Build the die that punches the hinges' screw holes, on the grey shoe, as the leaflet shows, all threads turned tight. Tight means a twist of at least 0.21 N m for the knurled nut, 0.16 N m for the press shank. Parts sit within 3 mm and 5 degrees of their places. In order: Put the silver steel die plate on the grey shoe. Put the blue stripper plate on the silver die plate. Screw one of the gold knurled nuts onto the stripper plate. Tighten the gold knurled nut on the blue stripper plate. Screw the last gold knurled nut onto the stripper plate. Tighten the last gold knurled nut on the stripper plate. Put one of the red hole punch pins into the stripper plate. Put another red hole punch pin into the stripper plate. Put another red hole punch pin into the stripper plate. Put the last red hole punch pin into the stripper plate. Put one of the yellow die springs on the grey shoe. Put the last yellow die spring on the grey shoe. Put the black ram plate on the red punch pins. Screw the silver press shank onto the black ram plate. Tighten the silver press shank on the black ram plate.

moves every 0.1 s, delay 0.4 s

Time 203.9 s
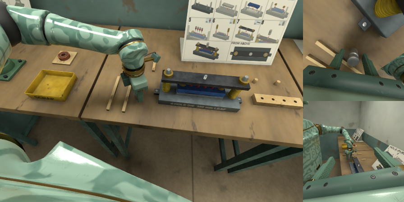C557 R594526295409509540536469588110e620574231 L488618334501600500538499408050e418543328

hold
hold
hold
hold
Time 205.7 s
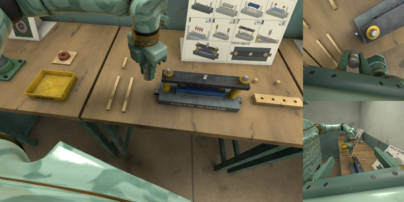C557 R594526295409509540536469588110e620574232 L500587334501600500568499427026e425531331

L546498500501482499500
L546503500501482499500
L546506501501483499500
L544509501501484499500
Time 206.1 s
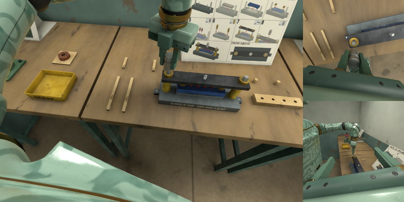C557 R594526295409509540536469588110e620574232 L519578334500600499588499453026e446526332

L540512500501486499500
L526514500501491499500
L511513501501496499500
L502508501
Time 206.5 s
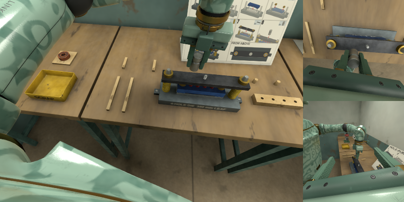C557 R594526295409509540536469588110e620574232 L537580334501600499597499475026e462527331

L499502500500500500500
hold
hold
L500503500
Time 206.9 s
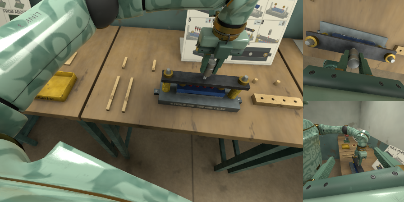C557 R594526295409509540536469588110e620574231 L547586334502600500599498487026e474532327

L500507500
L500508499
L500507499
hold
